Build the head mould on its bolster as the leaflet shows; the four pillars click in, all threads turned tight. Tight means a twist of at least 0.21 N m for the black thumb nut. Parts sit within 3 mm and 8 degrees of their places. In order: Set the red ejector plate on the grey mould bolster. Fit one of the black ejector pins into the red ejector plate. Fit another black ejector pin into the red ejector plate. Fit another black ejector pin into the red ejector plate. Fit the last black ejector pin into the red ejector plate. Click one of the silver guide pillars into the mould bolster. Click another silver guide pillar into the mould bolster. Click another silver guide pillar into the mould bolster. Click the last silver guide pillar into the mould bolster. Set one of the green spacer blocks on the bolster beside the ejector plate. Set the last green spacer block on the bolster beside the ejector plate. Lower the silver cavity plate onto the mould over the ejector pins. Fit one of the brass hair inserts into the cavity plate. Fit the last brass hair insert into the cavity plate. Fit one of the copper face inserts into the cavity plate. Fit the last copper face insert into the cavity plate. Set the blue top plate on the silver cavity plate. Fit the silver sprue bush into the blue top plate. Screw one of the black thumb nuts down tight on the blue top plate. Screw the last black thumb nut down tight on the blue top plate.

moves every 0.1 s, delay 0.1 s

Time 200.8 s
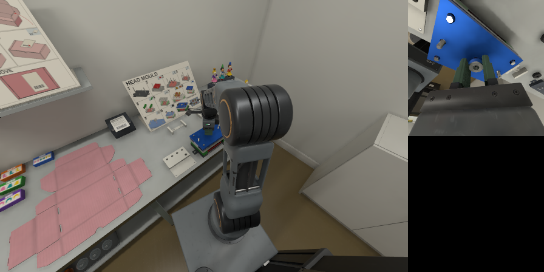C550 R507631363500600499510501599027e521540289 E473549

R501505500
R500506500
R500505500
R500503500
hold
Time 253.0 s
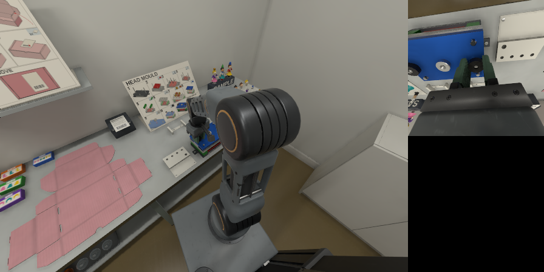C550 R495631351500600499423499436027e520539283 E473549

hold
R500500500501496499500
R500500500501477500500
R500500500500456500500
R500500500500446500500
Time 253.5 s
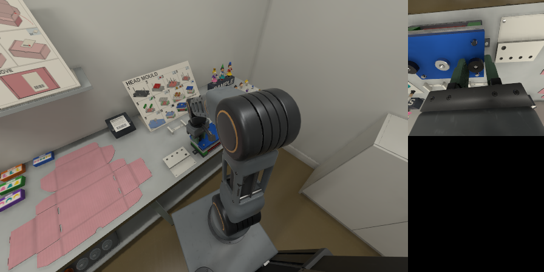C550 R495632351500600500437500422034e520538283 E473549

R500500500500444500500
R500499500500445500500
R500500500500445500500
R500500500500444500500
R500500500500444499500
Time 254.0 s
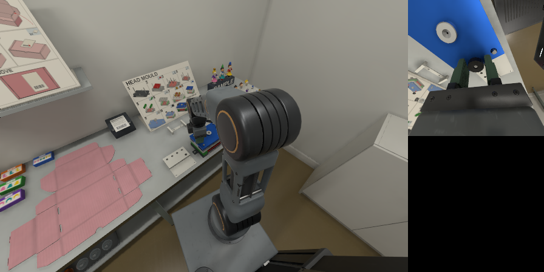C550 R495631351500600500535500406034e520538282 E473549

R500500500500445499500
R500500500499444500500
R500500500499444500500
R500500500500445500500
R500500500500445500500
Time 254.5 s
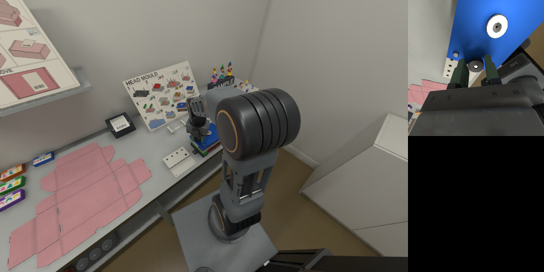C550 R495631351500600499599500484034e520539283 E473549

R500500500500444500500
R500500500500444500500
R500500500500445500500
R500500500500445500500
R500500500500444500500
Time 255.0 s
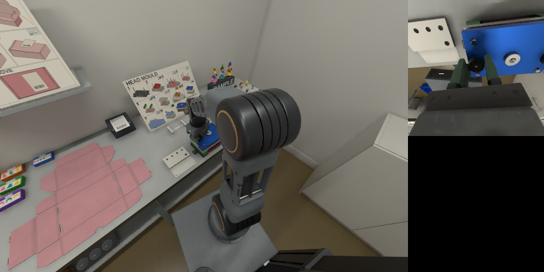C550 R495631351500600499564501577034e520538283 E473549

R500500500500444499500
R500500500500445499500
R500500500500445500500
R500500500500445500500
R500500500500445500500
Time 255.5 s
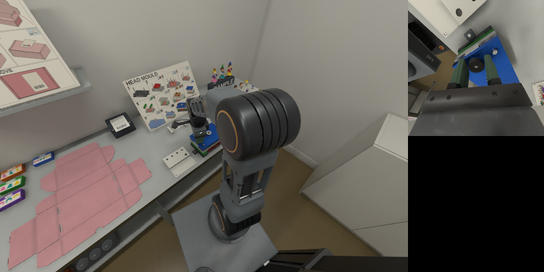C550 R495632351500600500466500594034e520538283 E473549

R500500500500444500500
R500500500500444500500
R500499500500448500500
R500499500500468500500
hold
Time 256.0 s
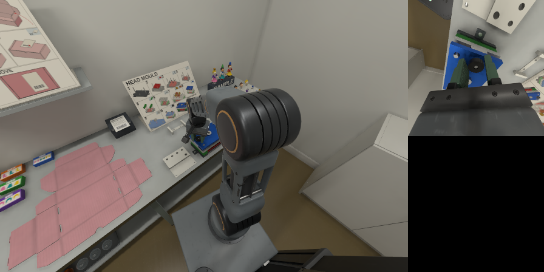C550 R494631351500600500403500524034e520538283 E473549

R500500500500498500500
R500501500500500500466
hold
hold
hold
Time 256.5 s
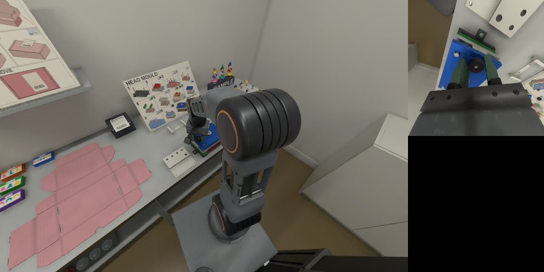C550 R495632351500600500402500520034e520538283 E473549

hold
hold
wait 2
R500499500500523500500
R500500500500546500500
R500500500500555500500
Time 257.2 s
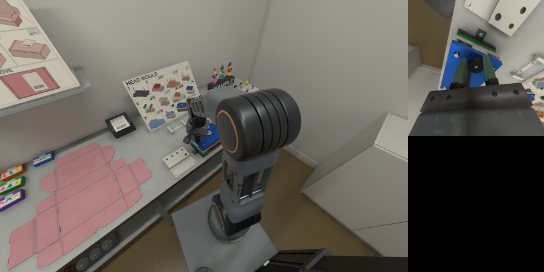C550 R495632351500600500406500533028e520538283 E473549

R500500500500555500500
R500500500500556500500
R501499500500556500500
R501499500500556500500
R501499500500556500500
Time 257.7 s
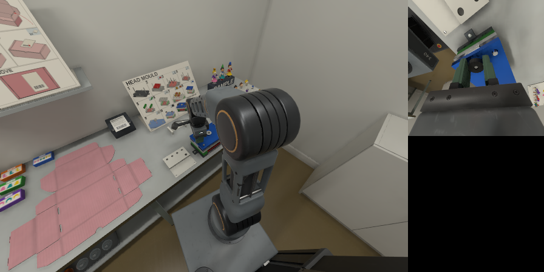C550 R494632351500600499480501598028e520539283 E473549

R501499500500556500500
R501500499500555500500
R501500499500555500500
R501500499500556500500
R500500499500556500500
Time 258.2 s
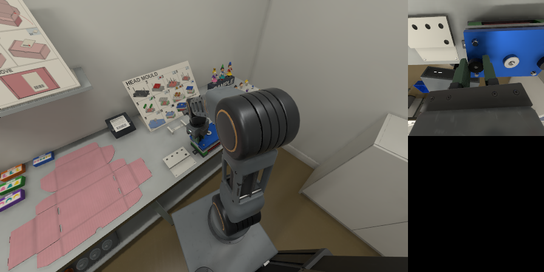C550 R495632351500600499575501567028e520539283 E473549

R500500499500556500500
R500500499500556500500
R500500499500555500500
R500500499500555500500
R500499499500556500500
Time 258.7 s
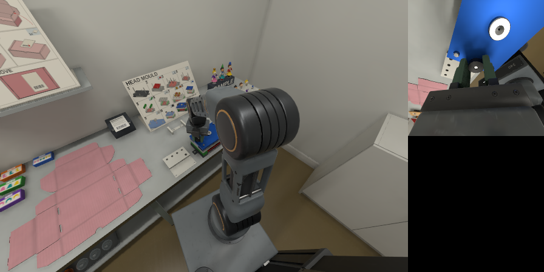C550 R495632352500600499595500469028e520539283 E473549

R500499499500556500500
R499499499500556500500
R499500499500556500500
R499500499501556500500
R499500499500556500500
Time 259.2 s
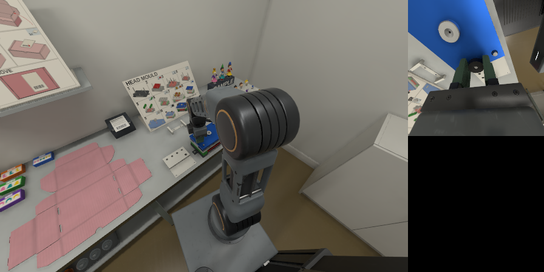C550 R495632351500600499521499402028e520539283 E473549

R499500500500555500500
R499500500501555500500
R499500500501552500510
R499500500500533500506
R499499500500512500500
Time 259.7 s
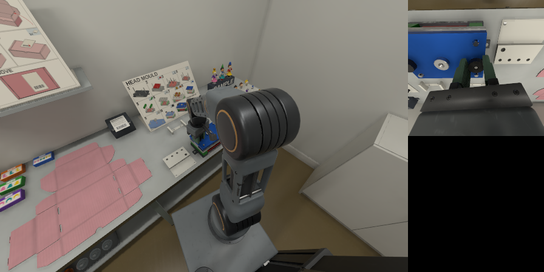C550 R495632351500600499428499431028e520539283 E473549

hold
R500500500501496500500
R500500500500477500500
R500500500500456500500
R500500500500446500500
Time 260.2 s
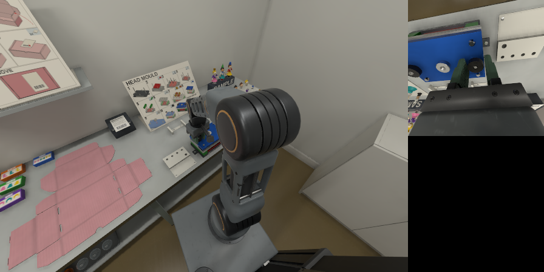C550 R494632351500600499430499428034e520539283 E473549

R501500500500445500500
R500500500500444500500
R500500500500444500500
R500500500500445500500
R500500500500445500500
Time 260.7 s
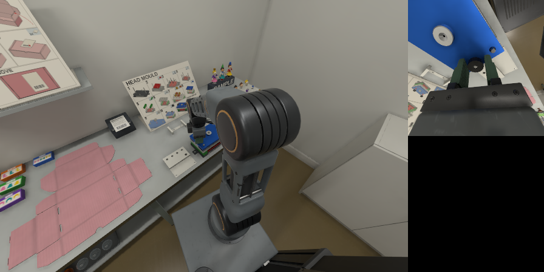C550 R495632351500600499526500403034e520539283 E473549

R500500500500445500500
R500500500500444500500
R500500500500444499500
R500500500500445499500
R500500500500444500500
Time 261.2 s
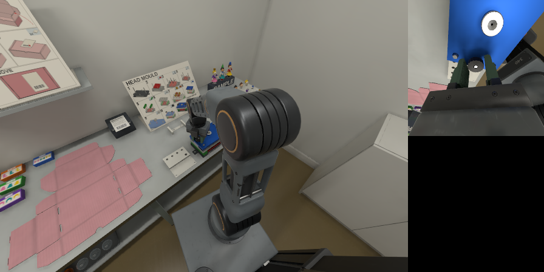C550 R495632351500600500596500473034e520538283 E473549

R500500501499444500500
R500500501500445500500
R500500500500445500500
R501500499500444500500
R500500500500444500500
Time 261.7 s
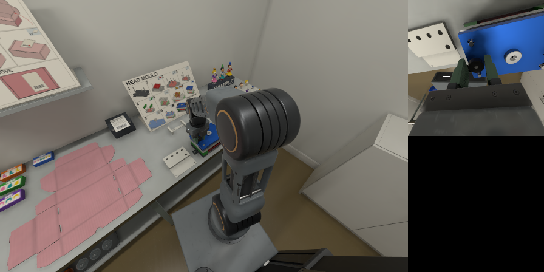C550 R495632351500600500572500569034e520539283 E473549

R500500500500445500500
R500500500500445499500
R500500500500445499500
R500500500500444500500
R500499500500444500500
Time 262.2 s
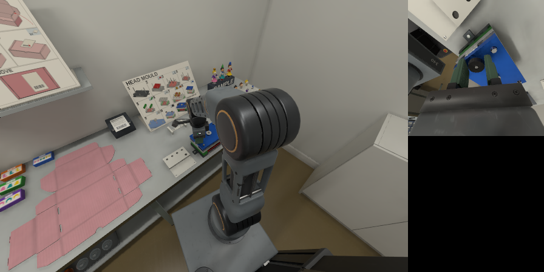C550 R495632351500600500476500597034e520539283 E473549

R500499500500445500500
R500500500500445500500
R500500500500448500500
R500500500500468500500
R500500500500488500500
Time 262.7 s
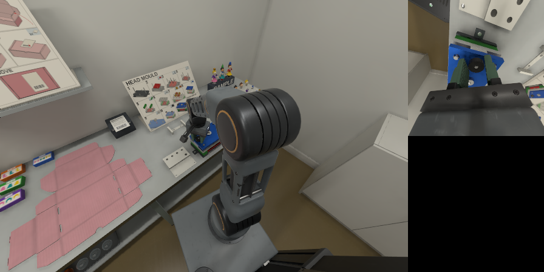C550 R495632351500600500405500530034e520538283 E473549

hold
R500500500500500500466
hold
hold
hold
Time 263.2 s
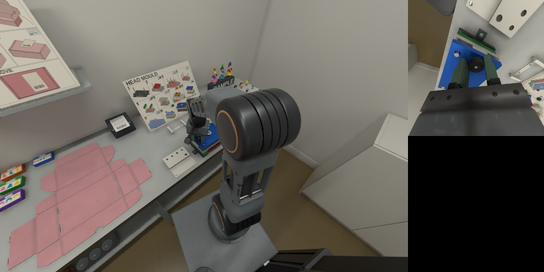C550 R495632351500600500402500520029e520538283 E473549

hold
hold
R500500500500524500500
R500500500500547500500
R500500500500555500500
R500500500500555500500
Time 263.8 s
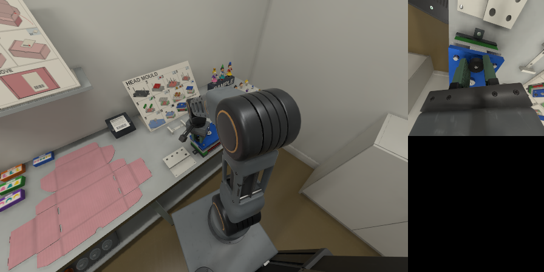C550 R495632351500600500414500551028e520538283 E473549

R500500500500555500500
R501500500500555500500
R501500500500556500500
R501500500500556500500
R501500500500556500500
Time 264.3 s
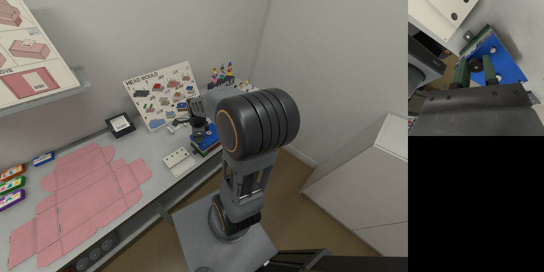C550 R495632351500600499501501600028e520539283 E473549

R501500499500556500500
R501500499500556500500
R501500499500556500500
R500500499500555500500
R500500499500555500500
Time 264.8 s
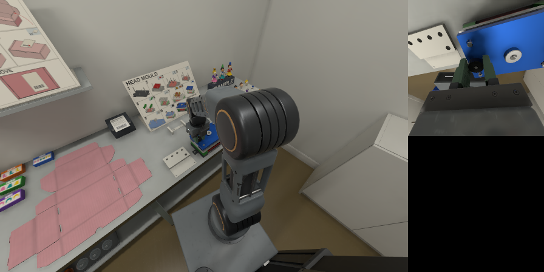C550 R495632351500600499587500549028e520539283 E473549

R500500499501556500500
R500500499501556500500
R500500499500556500500
R500500499500556500500
R500500499500556500500
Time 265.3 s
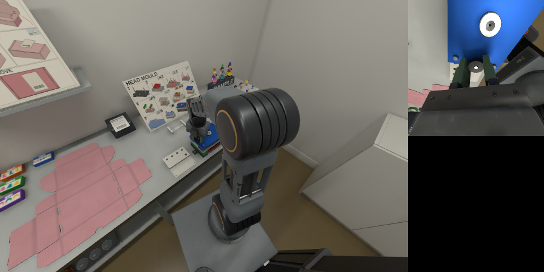C550 R495632352500600500587500450028e520539283 E473549

R499500499500556500500
R499500499500555500500
R499500499500555500500
R499500499500556500500
R499500500501556500500
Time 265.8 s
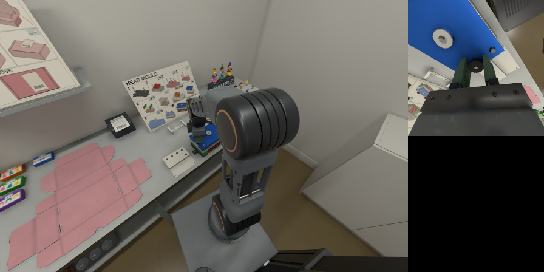C550 R495632351500600499500499400028e520539283 E473549

R499500500501555500500
R499500500501551500510
R499500500501532500506
R499500500501512500500
hold
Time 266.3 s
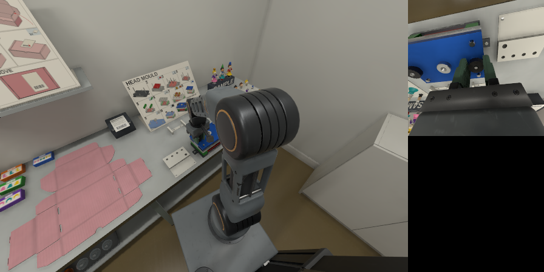C550 R495632351500600499422499437028e520539283 E473549

hold
hold
R500500500500496500500
R500500500500477500500
R500500500500456500500
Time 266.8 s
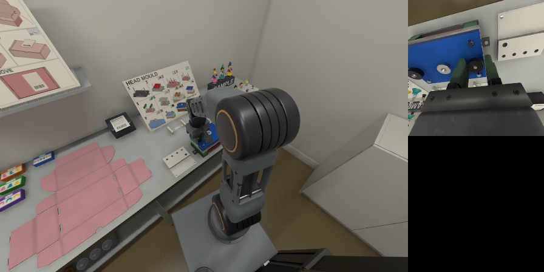C550 R494632351500600499422500437034e520539283 E473549

R500500500500446500500
R500500500500445500500
R500500500500445500500
R500500500500444500500
R500500501500444500500
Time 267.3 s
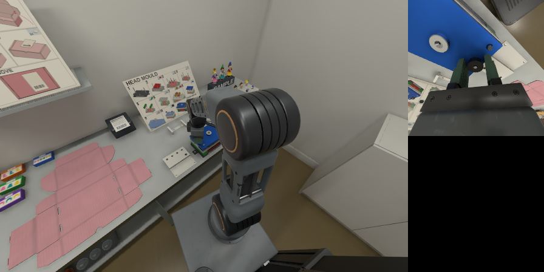C550 R494632351500600500505500400034e520539283 E473549

R501500501500445500500
R501500500500445500500
R500500500500445499500
R500500500500445499500
R500500500499444500500
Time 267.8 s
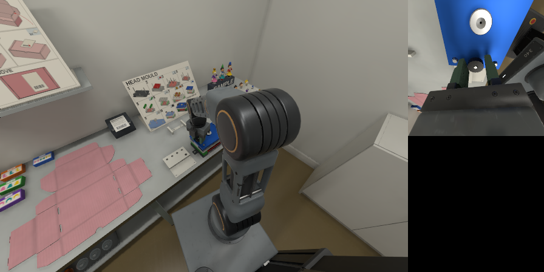C550 R495632351500600500589500454034e520539283 E473549

R500500500499444500500
R500500500500444500500
R500500500500444500500
R500499500500445500500
R500500500500445500500
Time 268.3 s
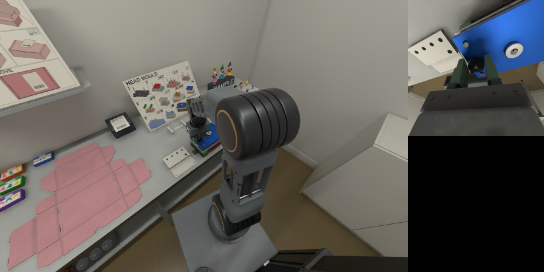C550 R495632351500600499584500554034e520539283 E473549

R500500500500445500500
R500500500500444500500
R500500500500444500500
R500500500500444500500
R500500500500445500500
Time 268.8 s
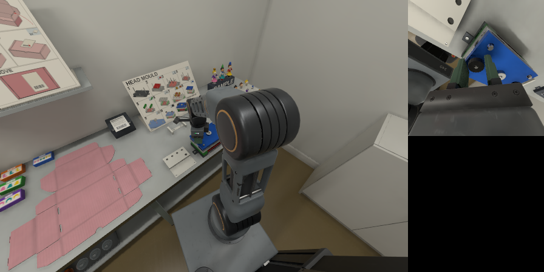C550 R495632351500600499496501600034e520539283 E473549

R500500500500445500500
R500500500500444500500
R500500500500444500500
R500500500500448500500
R500500500500468500500
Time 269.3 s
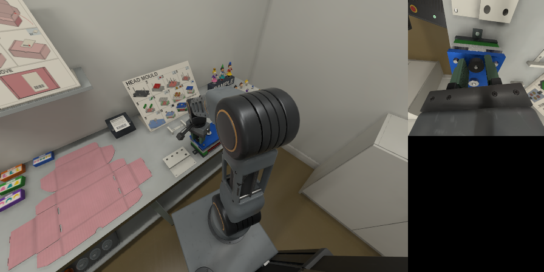C550 R495632351500600499412500547034e520539283 E473549

R500500500500489500500
hold
R500500500500500500466
hold
hold
hold
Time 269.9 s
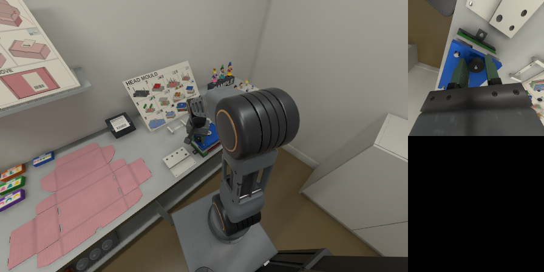C550 R495632351500600499402500520034e520539283 E473549

hold
hold
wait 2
R500500500500523500500
R500500500501546500500
R500500500501555500500
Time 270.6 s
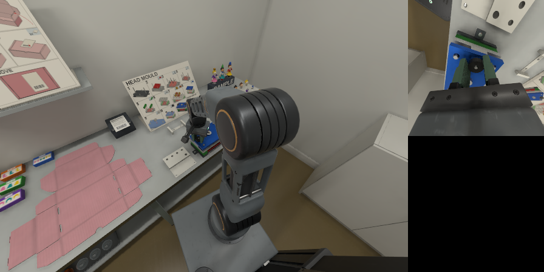C550 R495632351500600499409500542029e520539283 E473549

R500500500500556500500
R500500500500556500500
R500500500500555500500
R500500500500556500500
R500500500500556500500
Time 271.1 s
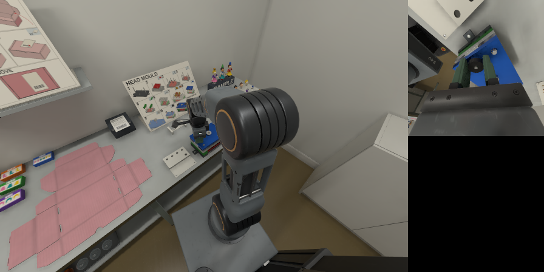C550 R494632351500600499491501600029e520539283 E473549

R500500500500555500500
R500500499501555500500
R500500499501555500500
R500500499500555500500
R500500499500556500500
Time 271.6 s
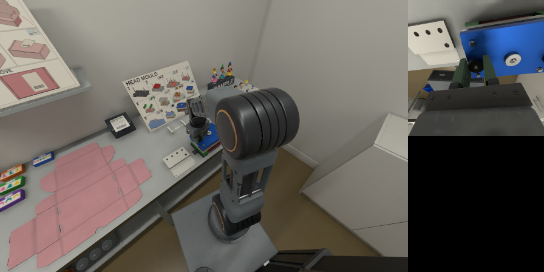C550 R494632351500600499581501559029e520539283 E473549

R500500499500556500500
R500500499500556500500
R500500499500556500500
R500500499500555500500
R500500499500555500500
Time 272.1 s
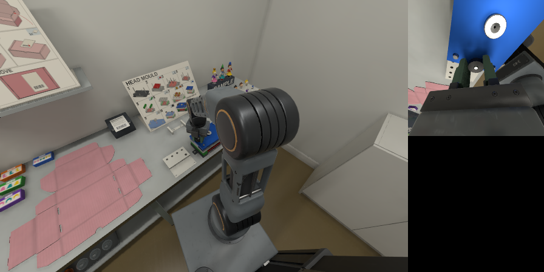C550 R495632351500600499591500459029e520539283 E473549

R500500499500556500500
R500500499500556500500
R499500499500556500500
R499500499500556500500
R499500499500556500500
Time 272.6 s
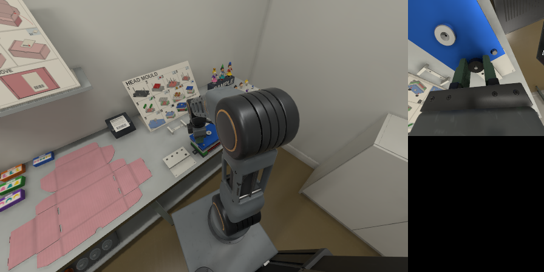C550 R495632351500600499510499401029e520539283 E473549

R499500499500555500500
R499500500500555500500
R499500500500552500510
R499500500500533500505
hold
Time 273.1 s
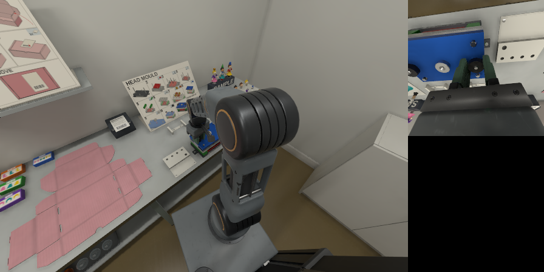C550 R495632351500600499424499436029e520539283 E473549

hold
hold
hold
R501499500500496500500
R500499500500477500500
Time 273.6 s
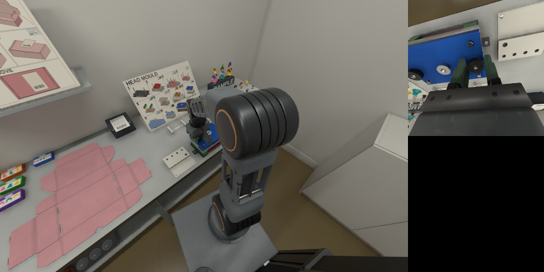C550 R494632351500600499421499438034e520539283 E473549

R500500500500456500500
R500500500500446500500
R500500500500445500500
R500500500500444500500
R500500500500444500500
